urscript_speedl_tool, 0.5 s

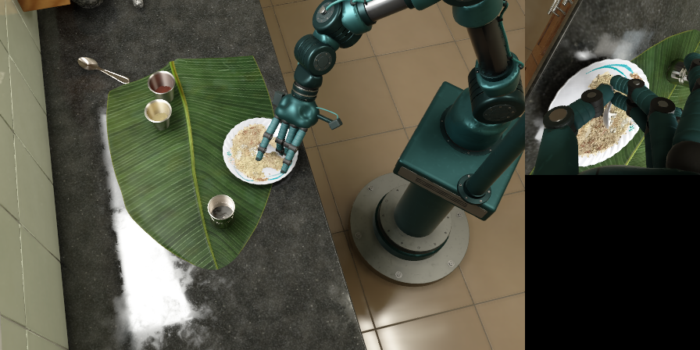R 87 1228 648, -20 82 -54, -52 -55 -65, 0, tips 0 -8 143, 35 77 146, 12 5 146, -12 5 146, -35 78 145. Camera 2195, 2 90 43, 100 -2 0

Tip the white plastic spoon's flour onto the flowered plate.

speedl(in_tool([0.001, 0.007, 0.001, 0.67, 0.04, -0.17]), a=5)
rq_move(255)
set_thumb([0.000, 0.000, 0.000])
set_index([0.000, 0.000, 0.000])
set_middle([0.000, -0.003, -0.001])
set_ring([0.000, 0.000, 0.000])
set_little([0.000, 0.000, 0.000])
